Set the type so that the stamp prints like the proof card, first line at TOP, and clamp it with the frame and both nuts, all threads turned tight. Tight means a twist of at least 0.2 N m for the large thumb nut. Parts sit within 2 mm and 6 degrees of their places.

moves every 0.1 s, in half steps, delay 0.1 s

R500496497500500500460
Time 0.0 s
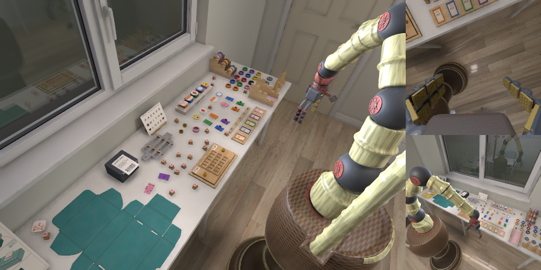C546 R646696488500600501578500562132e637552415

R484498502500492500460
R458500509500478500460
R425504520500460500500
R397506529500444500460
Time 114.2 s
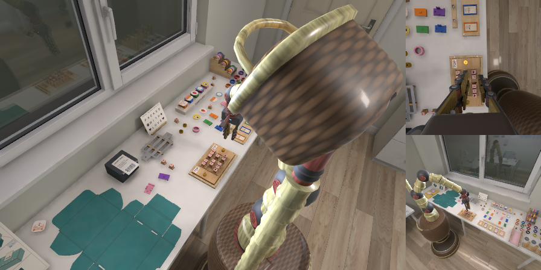C546 R552714470509599514584500446023e567585380

B518444500
B519441500
B521438500
B522434500
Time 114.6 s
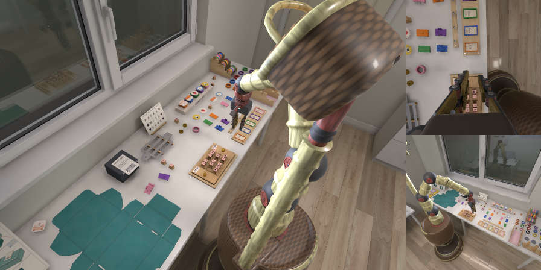C546 R564714487509599513584500446023e577585395

B523431500
B523429499
B524428499
B524427500
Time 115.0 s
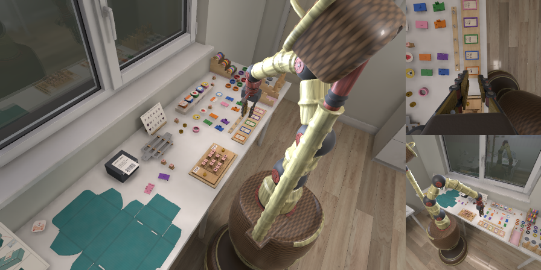C546 R580714512509599513584500446023e592585420

B524426500
B524425500
B525426500
B525427500
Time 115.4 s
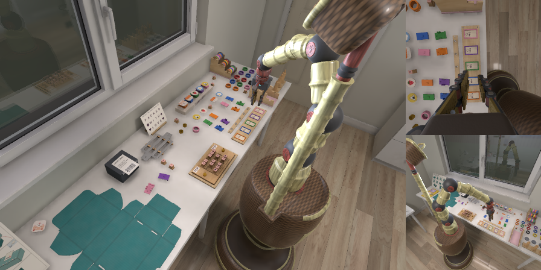C546 R598714539509599513584500446023e610585447

B524428500
B523430500
B522432500
B521435500
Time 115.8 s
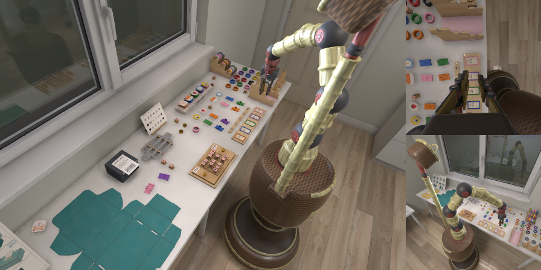C546 R617714569508599513584500446023e631585479

B520438500
B519442500
B518445500
B517450500
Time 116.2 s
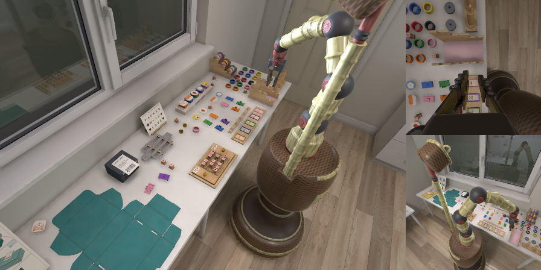C546 R631714591508599513584500446023e645585500

B515454499
B513459499
B512465500
B510471500
